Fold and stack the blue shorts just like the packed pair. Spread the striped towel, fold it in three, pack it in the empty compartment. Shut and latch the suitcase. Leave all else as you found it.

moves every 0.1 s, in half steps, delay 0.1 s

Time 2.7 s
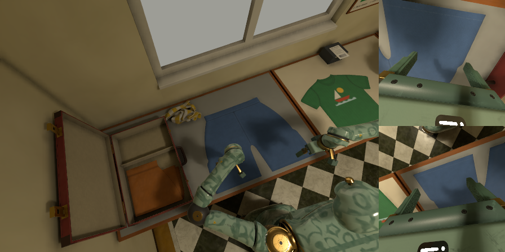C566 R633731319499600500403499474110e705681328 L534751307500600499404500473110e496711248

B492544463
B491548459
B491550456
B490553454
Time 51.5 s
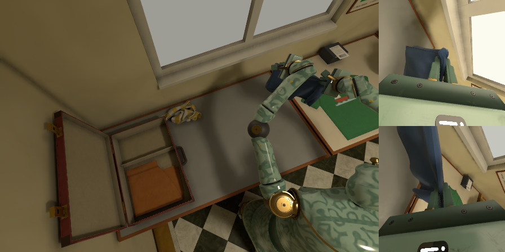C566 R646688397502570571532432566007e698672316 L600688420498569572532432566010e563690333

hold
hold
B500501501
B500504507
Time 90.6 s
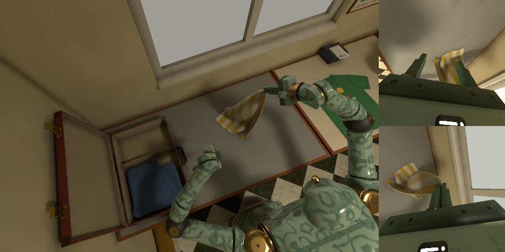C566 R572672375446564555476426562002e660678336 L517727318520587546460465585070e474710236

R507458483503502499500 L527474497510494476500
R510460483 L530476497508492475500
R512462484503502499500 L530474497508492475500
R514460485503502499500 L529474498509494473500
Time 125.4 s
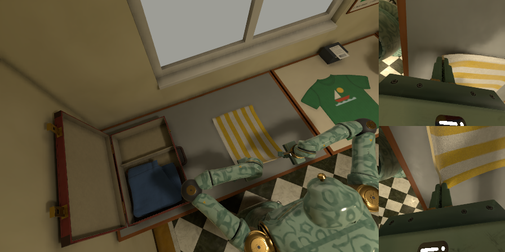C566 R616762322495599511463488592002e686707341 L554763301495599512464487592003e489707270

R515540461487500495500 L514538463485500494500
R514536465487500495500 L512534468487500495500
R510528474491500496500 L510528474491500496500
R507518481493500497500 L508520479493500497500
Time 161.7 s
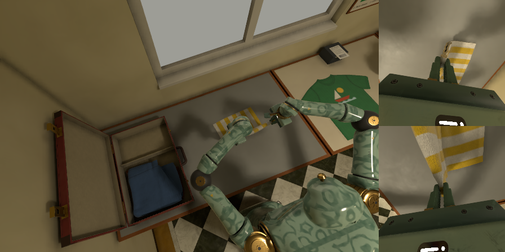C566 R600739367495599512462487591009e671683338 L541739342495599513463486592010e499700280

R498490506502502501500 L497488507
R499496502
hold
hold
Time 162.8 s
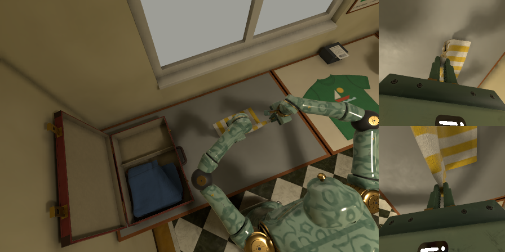C566 R599736369494599514463485592009e670682338 L540736345495599514463485592010e500698281

R506516472504500501500 L506518474e485516490
R509520465504502501500 L509522467503500503500e482520486
R511526459504502501500 L509528461503500503500e479518483
R512530458504500501500 L510532457504500501500
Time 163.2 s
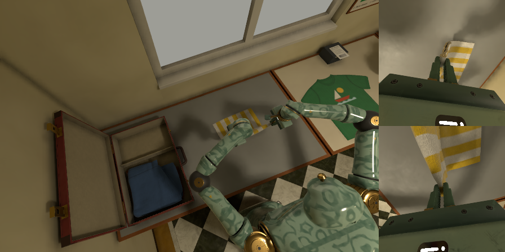C566 R600740363494599516464483592009e673683338 L541740340493599516464483592010e497701279

R512534458504500501500 L510534457
R512534458 L511536459502500501500
R513534456 L514536458
R514536458 L514536458
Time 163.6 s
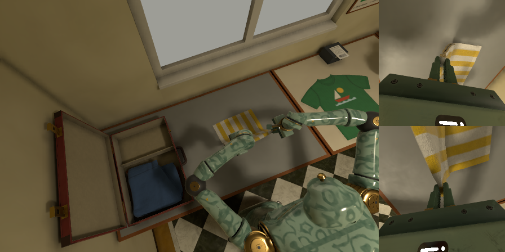C566 R602747355493598518464480591009e677686338 L543747331493598518464480591010e493705275

R513538460 L511538459
R513538460 L511538459
R513540460 L513538460
R515540461 L513538460
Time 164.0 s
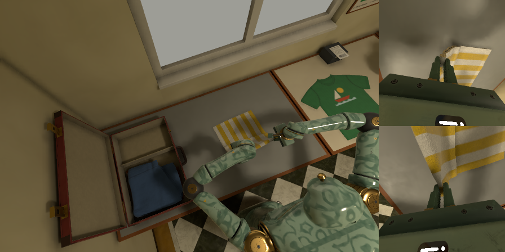C566 R605755346493598518464480591009e679690339 L545755322492598518464480591010e490709272

R515540461498500499500 L513540462498500499500
R513540460 L513540462
R513538460498500499500 L513540460496502499500
R516534459496500499500 L514536458
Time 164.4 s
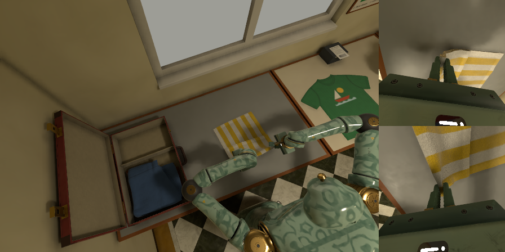C566 R608764338493598518464481591009e680694340 L548764314493598518464481591010e489713271

R515528461 L515528461498500499500
R514522463496500499500 L515522461496500499500
R512516468 L512516468496500499500
R511510476 L509510476e501512498
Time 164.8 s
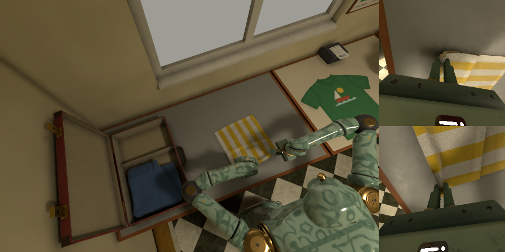C566 R611771330494599516464483592009e680698341 L551771306494599515464483592010e488717270

R507504488 L505504487
hold
R501500498
hold
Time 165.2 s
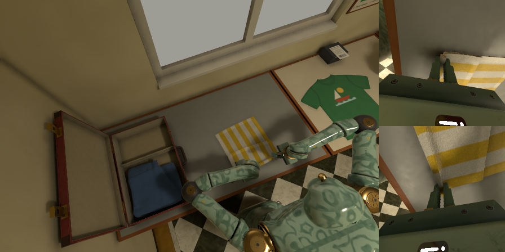C566 R612772327494599515464484592009e680699341 L553772303494599515464484592009e488718269

R501498498500500500540 L501498498500500500540
R501498496500500500540 L501498496500500500540
R501498496500500500540 L501498496500500500540
R502494494500500500512 L502496494500500500515
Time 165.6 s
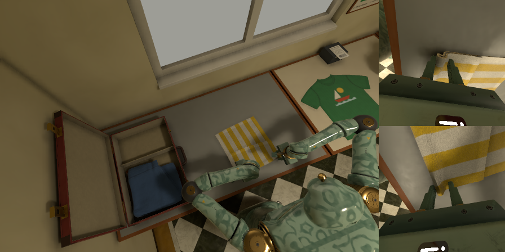C566 R612772326494599515464484592046e680699341 L553772303494599514464484592043e488718269

R503490493 L503492493
R502484494498500499500 L502484494498500499500
R500476500496500499500 L501474498496500499500
R495462509493500497500 L495462509493500497500
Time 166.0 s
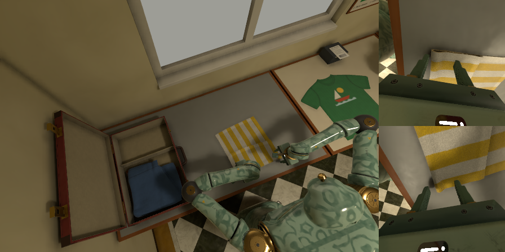C566 R613770325495599514464485592058e681698341 L553771302494599514464485592058e488717269

R490454515491500496500 L490454515491500496500
R491468512 L491468512
hold
R500498500
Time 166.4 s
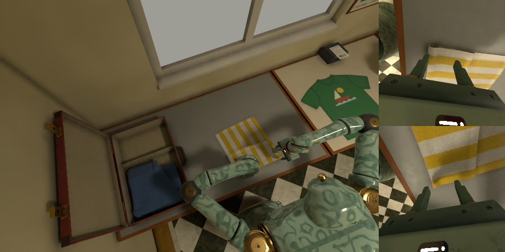C566 R611763328496600509464490593058e681694340 L551763304496600509463490593058e488711269

hold
R499498502500500500470 L500498500500500500470
R496492509 L496492509
R490486520498498499500 L492486521498498499500
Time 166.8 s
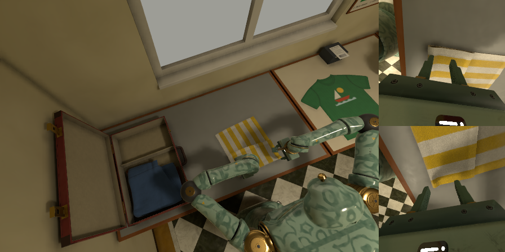C566 R611763328496600509464490593043e681694340 L551763304496600509464490593028e488711269

R483478534497496497500e490480498 L486478531496498499500
R477476547497498497500 L480474541496498499500
R472480556496498499500 L476478551496498499500
R469488563496496499500 L473488558496496499500
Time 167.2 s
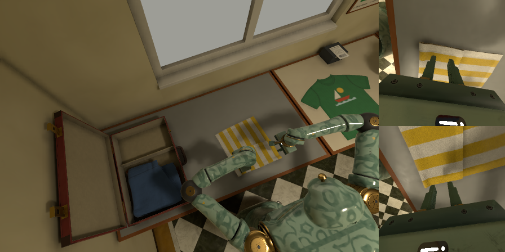C566 R607758336498600507462493592028e679691340 L548758312497600506462493592028e488709270

R468496567496496499500 L472496562496496499500
R467500569496498499500 L472500562496496499500
R467502569496498499500 L472502562498496499500e517518522
R467506569496498499500 L471504564498496499500
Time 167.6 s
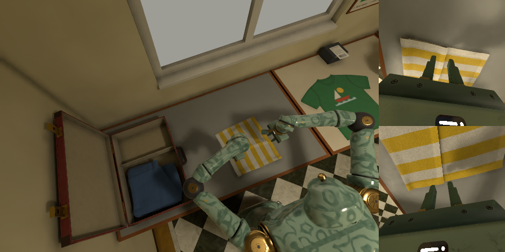C566 R600758351499600503460497592028e672691341 L542758325499600503459497591028e491709273

R465508568498498499500 L470508566498496499500
R465508568498498499500 L470508566498496499500
R468510567498498499500 L472510562498498499500
R468514567498498499500 L472514562498498499500
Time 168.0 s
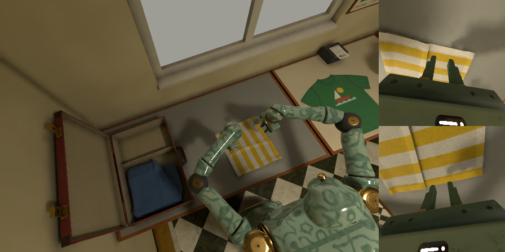C566 R593759366500600500459500591028e661693342 L535759339500600500457500590028e496712278

R467520564498498499500 L472522562498496499500
R467526562498498499500 L472526560498496499500
R471530559498498499500 L476530555498498499500
R473528552 L479530550498498499500
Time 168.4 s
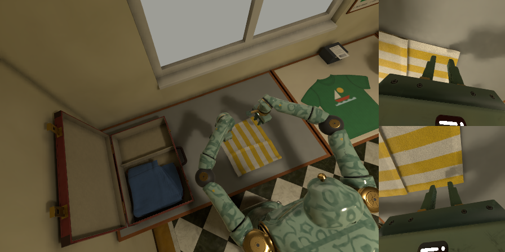C566 R586764380501600497457503590028e647699341 L529764352501600497455503589028e504715285

R479524539500498500500 L483524538
R485518527 L488518525
R492508514 L492508514
hold
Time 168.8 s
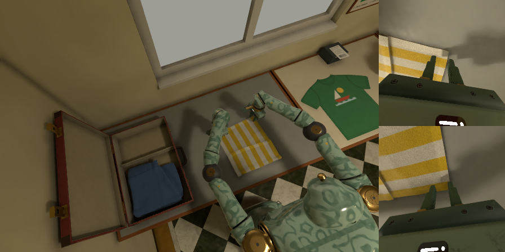C566 R583769387502600496456504590028e632707337 L526769359502600496454505589028e512718290

R500498500
hold
R500500500 L501500498
R502504501 L501504498
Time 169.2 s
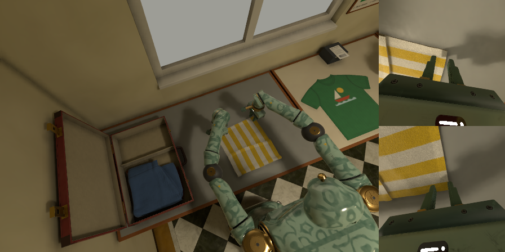C566 R582769388502600497456504590028e630708337 L526769360501600496454504589028e513718290

R503508503502500501500 L503508499
R504514506504502501500 L503514499501498498500
R503520508504502501500 L501520498
R502524505504500501500 L499522497
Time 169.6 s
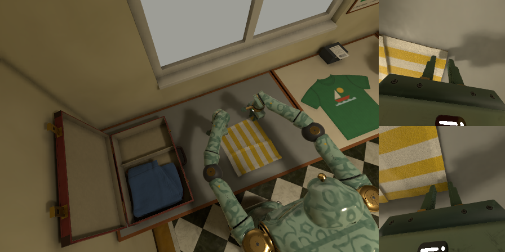C566 R583771389501600498457502590028e631709337 L526772360502600497454504589028e513719290

R500522500 L501522498
R501516498502500501500 L501518498
R500512500 L501514498
L500506500
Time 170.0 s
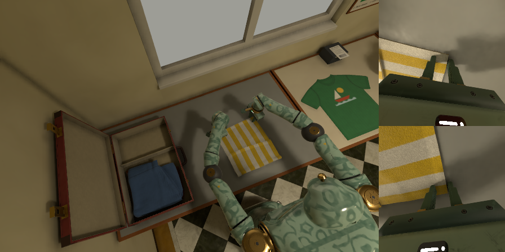C566 R583775390501600500457500590028e632711338 L526776359502600497454504588028e513722290

R500508500
hold
hold
R500506500500500500490 L500504500500500500490
R500506500500500500490 L500504500500500500490
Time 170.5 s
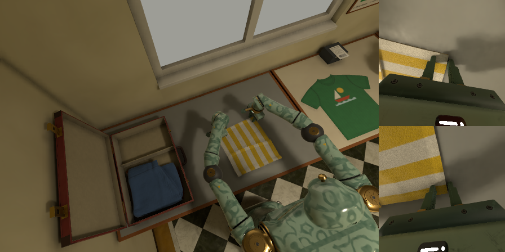C566 R583775390501600500457500590028e631711337 L526776359502600497454504589028e513722290

R500506500500500500490 L500504500500500500490
R500506500500500500490 L500504500499500502491
R500506500500500500494 L500504500499500502493
R500506500500500500495 L500504500500500500495
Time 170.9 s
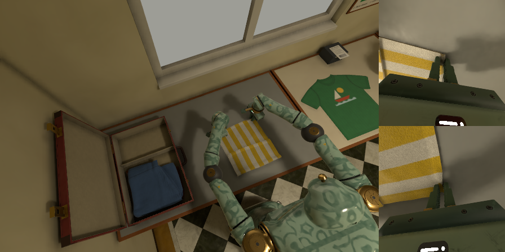C566 R583775389500600500457501590010e632711337 L526776359502600497454504589010e513722290

hold
hold
hold
R500498500500498500490 L499496497
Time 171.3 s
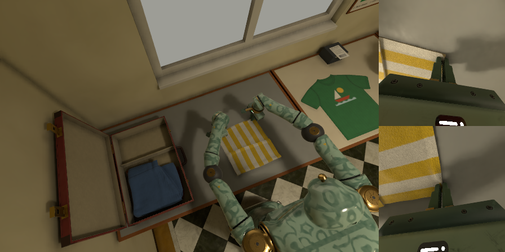C566 R583775389500600500457501590005e632711337 L526776359502600497454504589005e513722290

R501488496 L499486497501502503490
R505474493502496501500 L502470494503502503500
R507462488 L506456490506500502500
R508454484504498501500 L506450485507500503500
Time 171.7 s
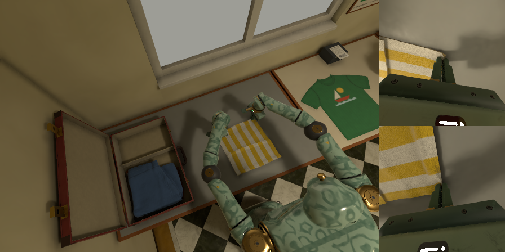C566 R584772389500600500455500589004e634709339 L526772359501600498454502589004e511721289

R510452480506498502500 L505450481507502505500
R514450475507500503500 L511452476507502505500
R516452470507500505500 L513452473507502503500
R515454467505500504500 L513456471507500503500
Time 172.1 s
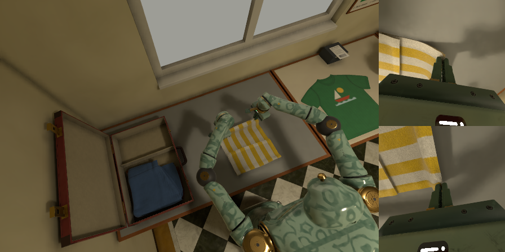C566 R586762384498600505455494589004e644700341 L528762355498600504455495589004e505716286

R516460465505502504500 L512460468507500503500
R519464462506502502500 L516464465505502504500
R520466459506502502500 L517464462505502504500
R521468457506502502500 L518468458505502504500
